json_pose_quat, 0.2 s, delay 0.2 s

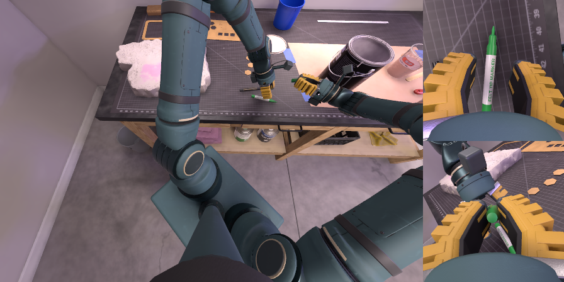R 584 106 155, -16 99 -6, 96 14 -24, 10. L 543 183 65, 22 -46 -86, -89 -45 0, 35. Camera 49 40 580, 25 26 -93, 73 -69 0
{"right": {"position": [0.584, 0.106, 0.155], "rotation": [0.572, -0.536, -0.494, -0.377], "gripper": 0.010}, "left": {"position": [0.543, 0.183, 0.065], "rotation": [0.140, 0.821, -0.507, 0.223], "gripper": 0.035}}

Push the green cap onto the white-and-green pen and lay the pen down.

{"right": {"gripper": 0.008}, "left": {"position": [0.543, 0.182, 0.061], "rotation": [0.127, 0.828, -0.507, 0.205], "gripper": 0.034}}
